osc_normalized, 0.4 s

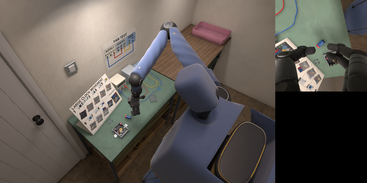R 549 -92 133, 15 3 -99, -89 44 -12, 31, tips 0 -27 159, 15 26 160, -15 26 160. Base. Camera 2 434 1233, 44 -48 -76, -74 -68 -1

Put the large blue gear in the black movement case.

[0.044, -0.577, 0.004, -0.040, -0.118, 0.129, 0.60, 0.000, 0.000, 0.000, 0.000, 0.000, 0.000, 0.000, 0.000, 0.000, 0.000, 0.000, 0.000]
